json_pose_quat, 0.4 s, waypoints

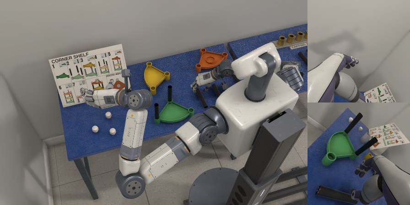R 468 -89 104, 16 6 -99, 43 89 13, 38, tips 15 21 124, 23 73 126, 7 73 126, -10 40 66, -22 39 60. L 394 500 617, 89 -9 -45, -11 -99 -3, 96, tips 15 12 123, 21 -106 124, 4 -106 125, -13 -107 122, -28 -104 102. Base. Camera -434 703 1632, 51 -28 -81, -52 -86 -3
{"right": {"position": [0.468, -0.089, 0.104], "rotation": [0.071, 0.225, 0.971, 0.049], "gripper": 0.038, "thumb": [0.015, 0.021, 0.124], "index": [0.023, 0.073, 0.126], "middle": [0.007, 0.073, 0.126], "ring": [-0.010, 0.040, 0.066], "little": [-0.022, 0.039, 0.060]}, "left": {"position": [0.394, 0.500, 0.617], "rotation": [0.016, 0.849, -0.055, 0.526], "gripper": 0.096, "thumb": [0.015, 0.012, 0.123], "index": [0.021, -0.106, 0.124], "middle": [0.004, -0.106, 0.125], "ring": [-0.013, -0.107, 0.122], "little": [-0.028, -0.104, 0.102]}, "base": [0.000, 0.000, 0.000]}

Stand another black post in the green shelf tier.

{"right": {"position": [0.450, -0.106, 0.061], "rotation": [0.198, 0.120, 0.972, -0.024], "gripper": 0.039, "middle": [0.007, 0.074, 0.125], "little": [-0.021, 0.039, 0.060]}}
